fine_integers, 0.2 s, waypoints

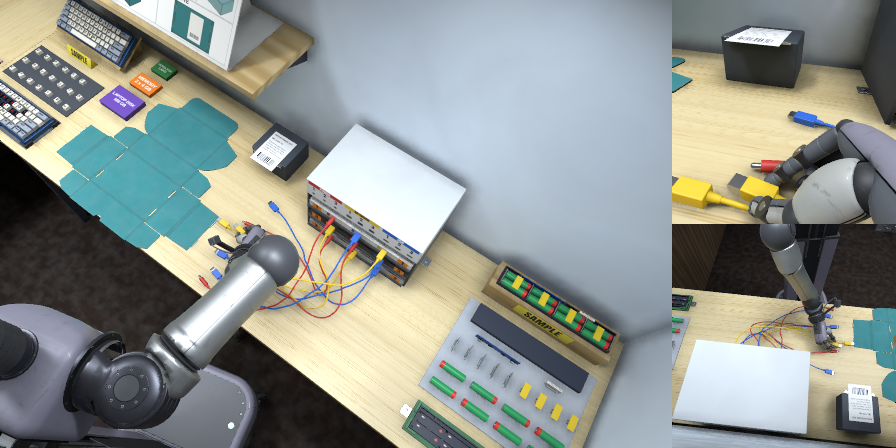R 515 -54 12, 30 63 -71, 90 -43 0, 4, tips 15 25 105, 15 46 106, 5 37 61, -8 34 54. Base. Camera 81 -424 1130, 44 12 -89, 36 -93 5
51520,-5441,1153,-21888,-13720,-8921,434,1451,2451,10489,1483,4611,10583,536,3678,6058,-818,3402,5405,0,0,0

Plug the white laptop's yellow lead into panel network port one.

51644,-5375,1060,-21910,-13724,-8936,0,1531,5005,9508,1780,2253,9421,536,3679,5767,-819,3396,5273,-2,6,1
